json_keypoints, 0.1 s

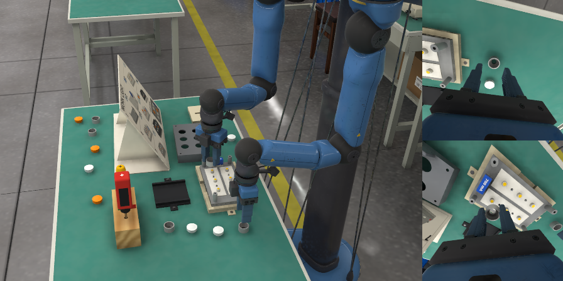R 357 -97 92, 0 0 -100, -44 90 0, 31. L 391 155 68, 0 -1 -100, 32 95 -1, 46. Base. Camera 1062 1086 1089, -42 -71 -56, -86 51 1
{"right": {"points": [357.4, -96.9, 212.1, 368.4, -120.3, 92.1, 345.7, -74.5, 92.0]}, "left": {"points": [391.2, 156.4, 188.2, 402.0, 186.3, 67.9, 380.9, 124.3, 68.5]}, "base": [0.0, 0.0, 0.000]}

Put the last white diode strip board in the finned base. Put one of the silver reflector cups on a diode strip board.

{"right": {"points": [357.2, -97.5, 212.1, 367.4, -119.0, 92.2, 346.4, -76.7, 92.1]}, "left": {"points": [392.2, 158.5, 182.5, 403.2, 189.3, 62.4, 382.1, 127.2, 62.5]}, "base": [0.1, 0.0, 0.000]}
